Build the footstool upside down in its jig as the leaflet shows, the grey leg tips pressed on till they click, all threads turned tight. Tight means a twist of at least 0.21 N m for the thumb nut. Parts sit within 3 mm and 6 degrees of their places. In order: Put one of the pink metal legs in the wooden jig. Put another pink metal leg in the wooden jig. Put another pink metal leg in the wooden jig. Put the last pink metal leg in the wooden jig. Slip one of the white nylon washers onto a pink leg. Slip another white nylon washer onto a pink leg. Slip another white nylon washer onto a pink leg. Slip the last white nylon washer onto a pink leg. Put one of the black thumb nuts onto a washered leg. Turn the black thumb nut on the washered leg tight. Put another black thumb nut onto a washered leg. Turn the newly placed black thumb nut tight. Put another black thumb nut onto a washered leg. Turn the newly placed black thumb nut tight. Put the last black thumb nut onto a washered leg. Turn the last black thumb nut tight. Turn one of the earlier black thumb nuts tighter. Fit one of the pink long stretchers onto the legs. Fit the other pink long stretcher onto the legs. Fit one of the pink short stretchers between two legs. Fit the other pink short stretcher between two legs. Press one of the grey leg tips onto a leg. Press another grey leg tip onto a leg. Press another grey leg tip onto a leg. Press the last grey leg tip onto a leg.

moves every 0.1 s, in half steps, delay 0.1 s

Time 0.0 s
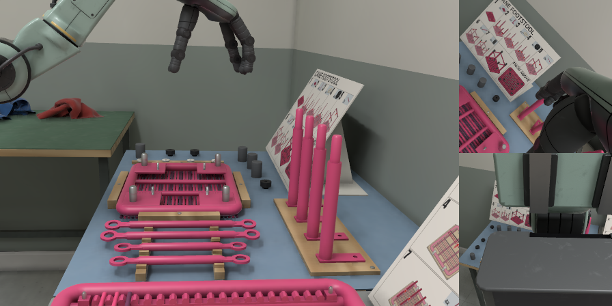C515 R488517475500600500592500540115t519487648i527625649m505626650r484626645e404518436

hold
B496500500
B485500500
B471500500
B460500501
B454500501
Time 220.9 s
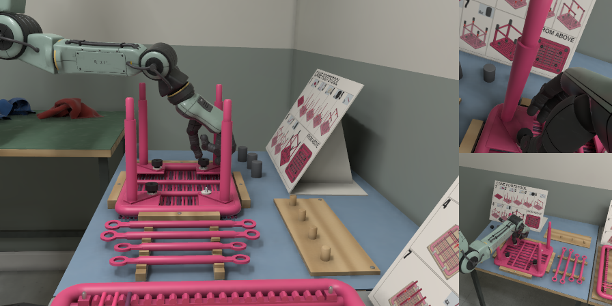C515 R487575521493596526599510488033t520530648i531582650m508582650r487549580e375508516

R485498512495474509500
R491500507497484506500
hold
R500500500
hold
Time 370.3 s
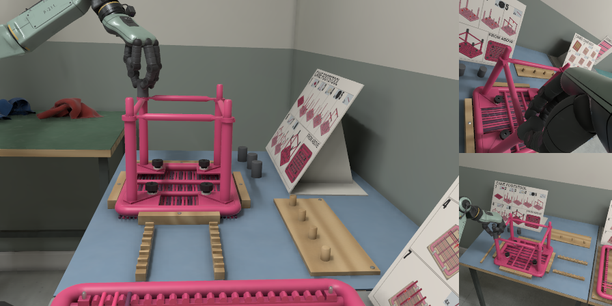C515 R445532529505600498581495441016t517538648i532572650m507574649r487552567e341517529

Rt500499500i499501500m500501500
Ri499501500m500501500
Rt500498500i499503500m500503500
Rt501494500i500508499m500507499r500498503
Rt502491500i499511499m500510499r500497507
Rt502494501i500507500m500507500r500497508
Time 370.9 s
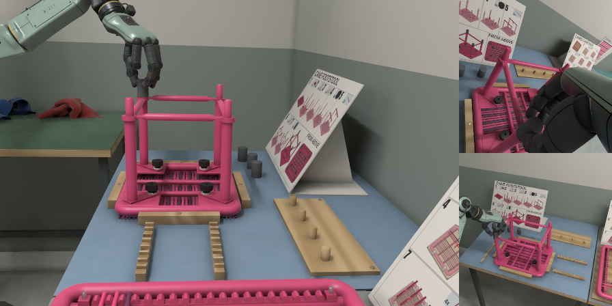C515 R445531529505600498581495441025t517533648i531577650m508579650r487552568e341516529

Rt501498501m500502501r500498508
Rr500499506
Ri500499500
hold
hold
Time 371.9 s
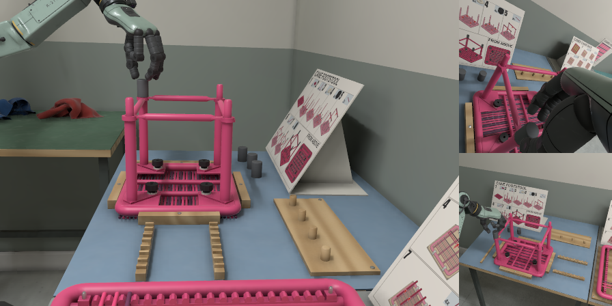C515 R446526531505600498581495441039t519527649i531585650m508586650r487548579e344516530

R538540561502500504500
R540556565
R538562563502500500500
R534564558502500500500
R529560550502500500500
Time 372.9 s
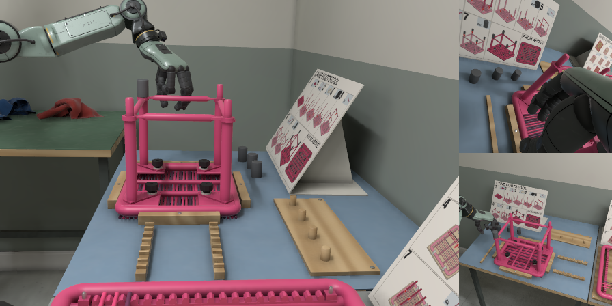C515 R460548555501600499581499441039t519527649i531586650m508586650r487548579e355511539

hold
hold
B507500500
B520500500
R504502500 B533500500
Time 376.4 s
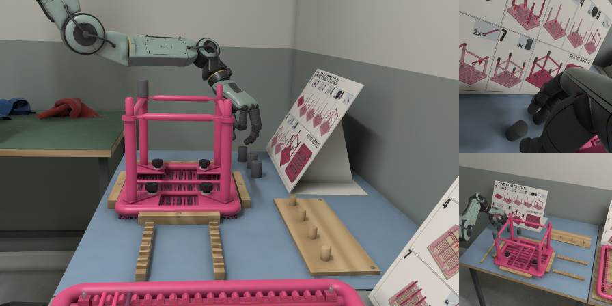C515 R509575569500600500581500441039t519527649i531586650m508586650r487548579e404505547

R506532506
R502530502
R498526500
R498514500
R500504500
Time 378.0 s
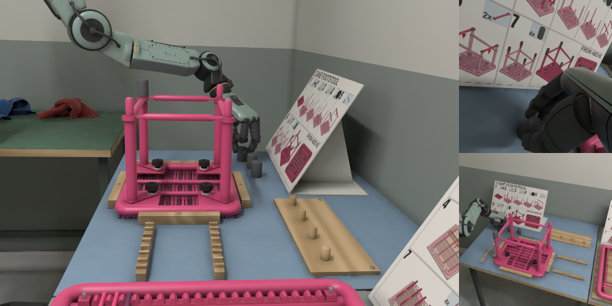C515 R510583570500600500581500441021t519535649i531576651m508575650r487548579e408503549

Rt502517496i498490497m500495497r500500499
Rt503529492i498485496m499490495r500500496
Rt503526492i498487496
Rt503527491i498484495m499488495r500500496
Rt503527490i497483494m499487494r500500497
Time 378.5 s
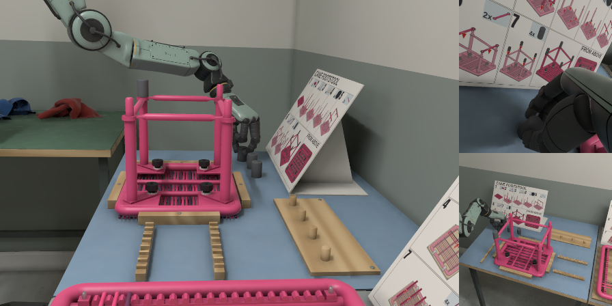C515 R510583570500600500581500441017t519538648i531575651m508574650r487548576e408503549

Rt503528490r500500497
Rr500501497
R500496500t503529489i496483494m500487494r500501497
R500480498t503530488r500501497
R498458496t503531488m500486494r500501497
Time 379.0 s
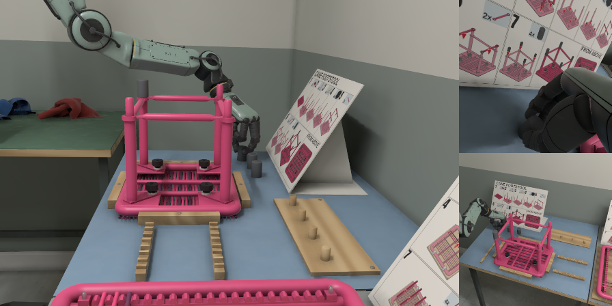C515 R510583570500600500581500441016t519538648i531574650m507573649r487549571e408503549

R495434488i497482493
R489420477t504535486i497479492m500484493r500501498
R484410467t504536485m499483492r500502499
R481408461m499483492
R479408457i495480492
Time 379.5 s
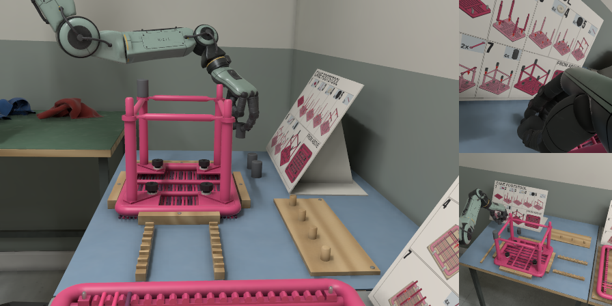C515 R507562565501600500581500441015t519539648i533573650m508574650r487551568e401507545

R477408452
R475410448
R475414446
R474416442
R472416440
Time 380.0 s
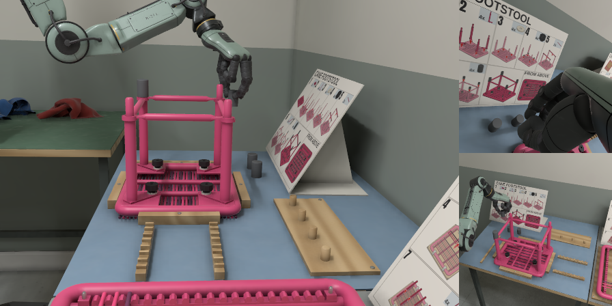C515 R500537551501600501581500441015t519539648i532573650m507573650r487552568e397510539

R472418440
R472420440
R474432444
R477450450
R484476463
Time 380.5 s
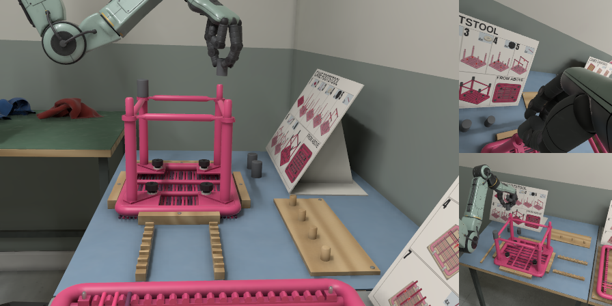C515 R493517535501600501581500441015t519539648i532573650m507573650r487552568e398511534

R491500477
R495508490
R498504498
Rt503535485i495479492
hold
R500502500
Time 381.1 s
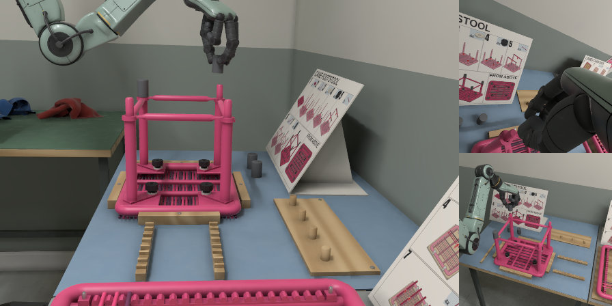C515 R491516531500600500581500441015t519539648i532573650m507574650r487552568e397511532

R502514504500500498500
R505528508500500494500
R505530508501500492500
R504524506500500494500
R500520504
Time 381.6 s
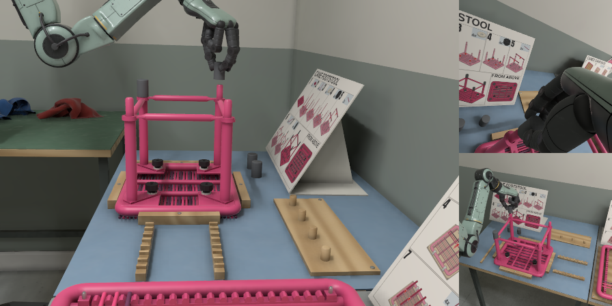C515 R492521532503600500581497441015t519539648i532573650m507574650r487552568e393513532

R500518502500500498500
R500518500
R500520500
R500522500
R500524500
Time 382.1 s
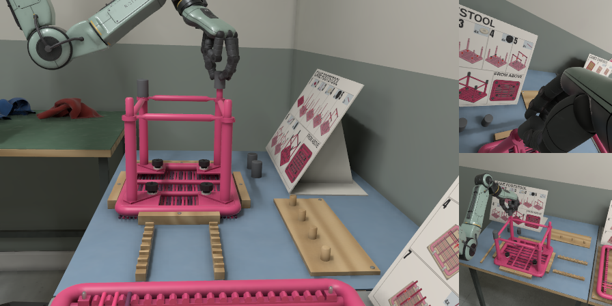C515 R492526533505600500581496441015t519539648i532573650m507574650r487552568e390514532

R498528500
R500530500
R498534500i496478491
R500540500
R500532500
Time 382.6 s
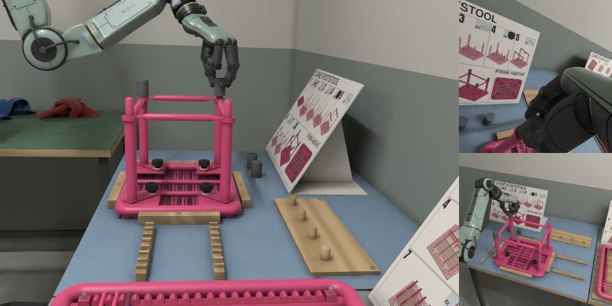C515 R492531533506600500581495441015t519539648i532573650m507574649r487552568e387515531

Rt505536484i495482493
hold
hold
R500514500
R500508500
R500502498
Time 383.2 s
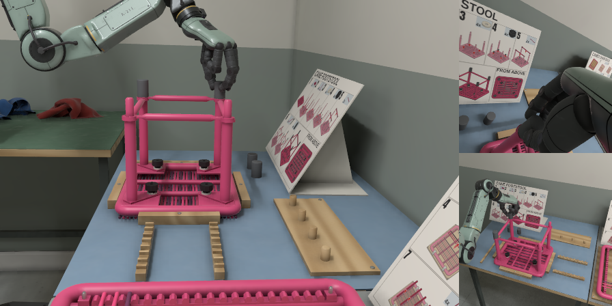C515 R492532533506600500581495441015t519540648i532573650m507574649r487552568e387515531

R500496498
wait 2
Rt504528489i497485494m500487494
Rt501510497i499495498m500495498
Rt500499500i500501500m500501500
hold
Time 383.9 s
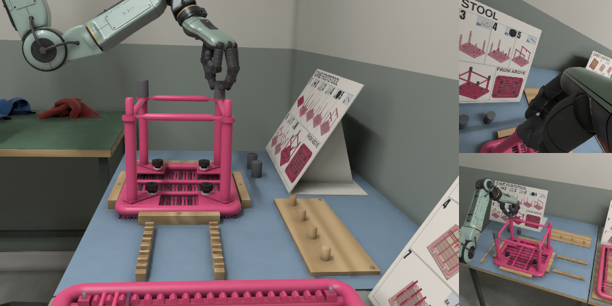C515 R492532533505600500581496441016t519539648i532574650m507574650r487552568e387515531

Rm500501500
Rt500500499i499501500m500501500
Rt500498500i499503500m500503500
Rt500494500i499508500m500507500r500499503
R498498500t501490500i499510499m501510500r500499506
Rt501493500i500507499m501506500r500499506
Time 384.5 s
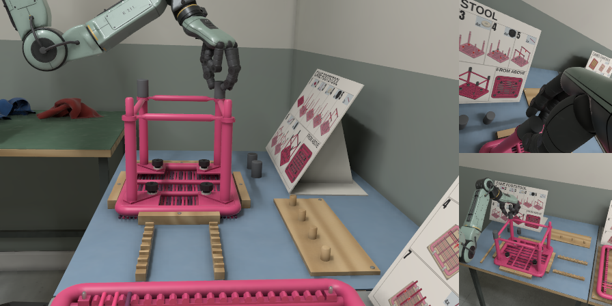C515 R492532533505600500581496441028t519533648i531580650m507580650r487551569e387515531

Ri500502500m501502500r500499506
Rr500498505
Rt500501500r500498505
Rt500501501i500499500
hold
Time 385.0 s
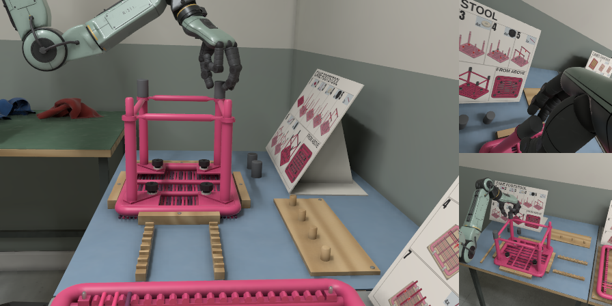C515 R492532533505600500581496441037t519528648i531584650m508584650r487549578e387515531

Rr500500501
hold
R500498500
R500484500
R502470500t500499500i500501500m500501500
R510472505502498500500t500498500i500502500
R517484511502496502500
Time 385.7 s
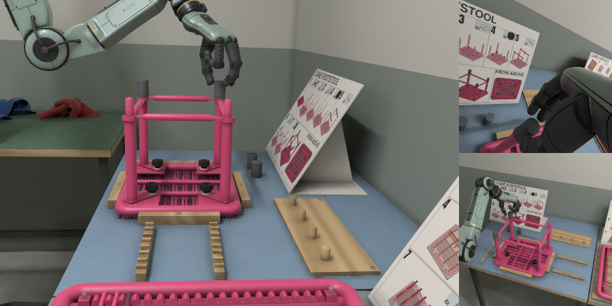C515 R492528533505600500581496441036t519529649i531584650m508584650r487549580e389514531

R531504524500498504500m500501500
R542524535500500504500
R547548543502506504500
R549568547502510504500
R543584541500512502500
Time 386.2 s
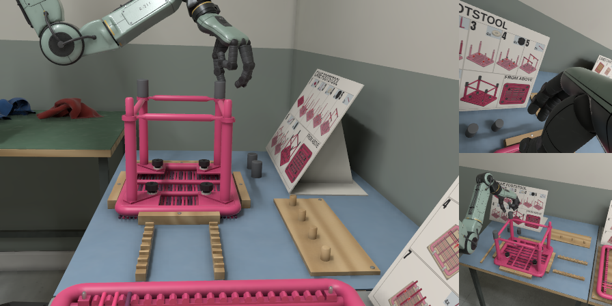C515 R501532540502600502581500441040t519527649i531586650m508586650r487549580e397511535

R538592533498512500500
R533598524498512500500
R529598520500510498500
R525596516500510498500
R519590511498510498500
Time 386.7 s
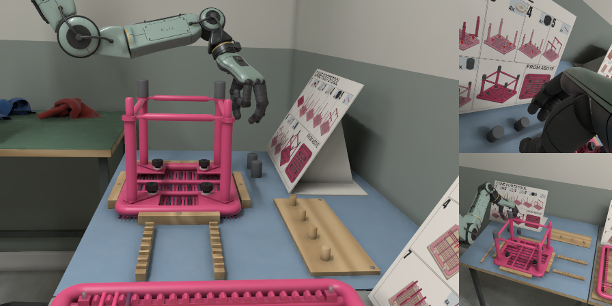C515 R511557549499600500574501432040t519527649i531586650m508586650r487549580e405506540

R513568509500508498500
R508546505500504498500
R502524502500502498500
hold
hold
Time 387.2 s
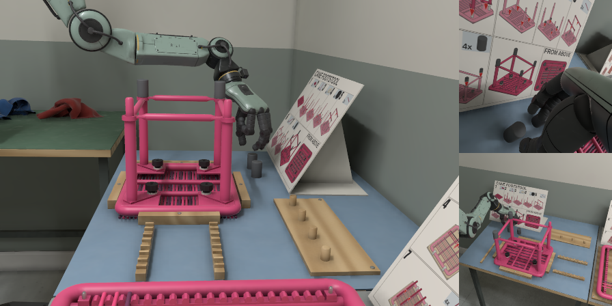C515 R515573551499600500569500428040t519527649i531586650m508586650r487549580e410503543

hold
R506512504
R509526509
R509530509
R504532504
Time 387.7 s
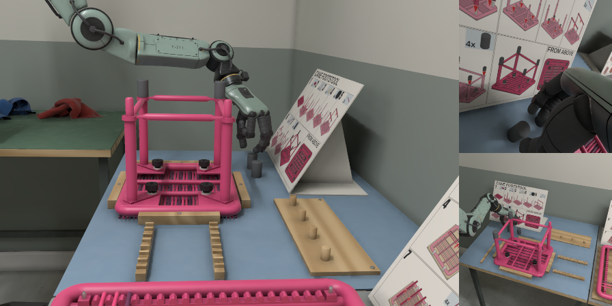C515 R516576552500600500569500428040t519527649i531586650m508586650r487549580e412502544

R502530500
R500524500
R498514500
hold
hold
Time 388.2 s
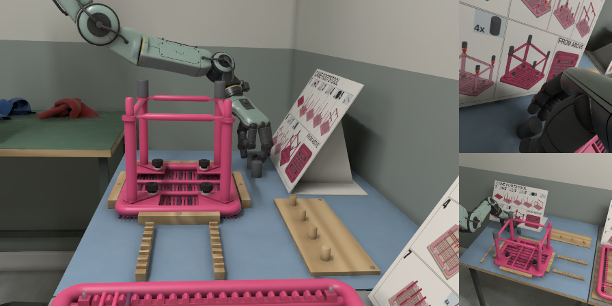C515 R516583553500600500569500428040t519527649i531586650m508586650r487549580e415499545

Rt500503500i500497500m500498500
Rt500507500i500494500m500495500
hold
Rt500506500i500494500m500495500
Rt500505500i500494500m500495500
Rt500505500i500494500m500495500
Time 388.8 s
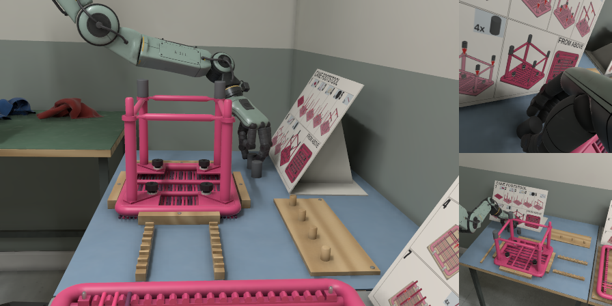C515 R516583553500600500569500428027t519533649i531580650m508581650r487549580e414499545

Rt500505500i500494500m500495500
Rt500500499i500499500m500495500
Rt501508498i499495499m500497499
Rt502523492i498489496m500491496r500500497
Rt504536486i497483494m499486493r500500496
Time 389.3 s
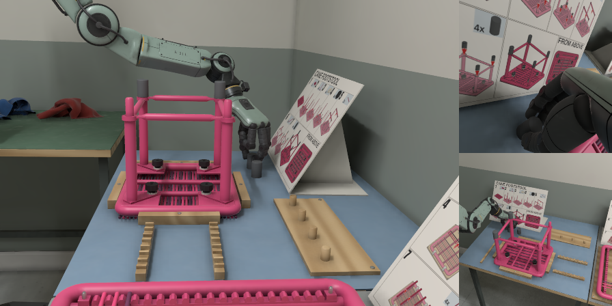C515 R516583553500600500569500428020t519535649i531575651m508575650r487549580e414499545

Rt503528490i498486495m499488495
Ri498485495m499488495r500500497
Rt504527490m500487494r500500497
Rt504528490r500500497
Rt504529489i497484494r500500497
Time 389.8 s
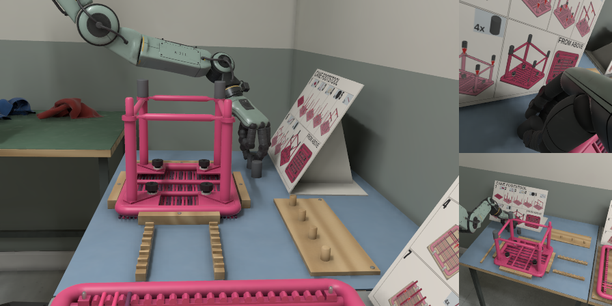C515 R516583553500600500569500428016t519539648i532574650m508575650r487549575e414499545

Rm499487494r500501497
R500496500t504530489r500501497
R502482498500502500500m499486494r500501497
R502464494t505531488i496483494r500501497
R503442478500504500500
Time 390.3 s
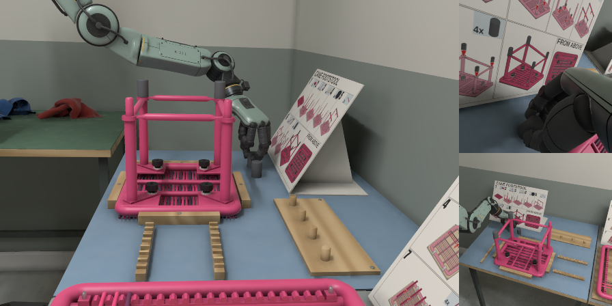C515 R516582552500600500569500428015t519539648i532574650m507575649r487550570e414500545

R503428460500508500500t506533486i496482493m500485493r500502499
R502418444500508500500t506536484i497480492m500483492
R498418432500508500500
R497422424500510500500
R493428419500510502500
